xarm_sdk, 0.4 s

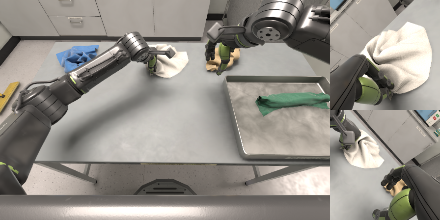R 476 -155 982, 0 0 -100, 97 25 0, 51, tips 15 14 124, 23 79 125, 6 79 125, -10 40 66, -22 39 60. L 603 53 836, 3 -1 -100, -99 15 -3, 0, tips 11 -40 124, 24 -45 124, 6 -49 125, -10 -42 56, -22 -42 51. Base. Head 0 58. Camera 91 -1 1328, 53 0 -85, 0 -100 0
right.set_servo_cartesian([476.2, -155.4, 981.9, 179.8, 0.0, 104.4])
right.set_gripper_position(448)
right.move_thumb(14.9, 13.7, 124.3)
right.move_index(23.4, 79.4, 125.3)
right.move_middle(6.2, 79.4, 125.4)
right.move_ring(-9.7, 40.0, 65.8)
right.move_little(-21.5, 39.3, 59.6)
left.set_servo_cartesian([602.9, 52.6, 835.7, -178.2, -0.4, -98.9])
left.set_gripper_position(0)
left.move_thumb(11.4, -39.9, 124.3)
left.move_index(24.1, -44.7, 123.6)
left.move_middle(5.5, -49.5, 124.6)
left.move_ring(-10.1, -42.1, 56.3)
left.move_little(-21.9, -41.8, 50.9)
base.move(0.0, 0.0, 0.0)
head.move(0.0, 58.0)

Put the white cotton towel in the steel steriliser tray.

right.set_servo_cartesian([476.6, -155.3, 981.8, 179.9, 0.0, 104.4])
right.set_gripper_position(445)
right.move_thumb(14.8, 13.8, 124.3)
right.move_index(23.2, 79.6, 125.2)
right.move_middle(6.3, 79.5, 125.6)
right.move_ring(-9.8, 39.9, 65.8)
right.move_little(-21.3, 39.4, 59.7)
left.set_servo_cartesian([600.5, 54.0, 842.7, -178.4, -0.4, -98.8])
left.move_thumb(18.2, -70.0, 109.8)
left.move_index(19.6, -36.3, 119.5)
left.move_middle(4.9, -37.4, 117.3)
left.move_ring(-10.7, -42.6, 55.9)
left.move_little(-21.6, -41.8, 50.8)
base.move(0.0, -0.1, 0.0)
